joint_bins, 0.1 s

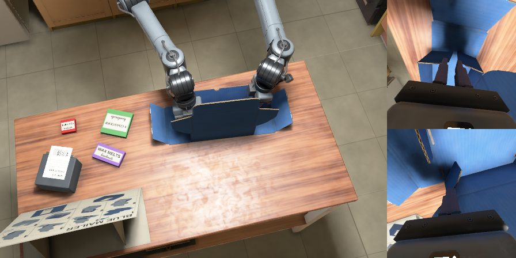R joints 2 -4 -15 87 12 -69 12, 506 -118 87, 34 7 -94, 15 98 13, 0. L joints 10 -6 -1 79 -40 -90 -56, 472 120 89, -1 -10 -100, 99 -15 0, 21. Torso joints 786. Base. Camera 1029 -225 1343, -38 8 -92, 25 97 -2

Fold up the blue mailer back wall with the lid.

128 128 128 128 128 128 128 0 130 128 128 123 128 131 127 57 128 128 128 128
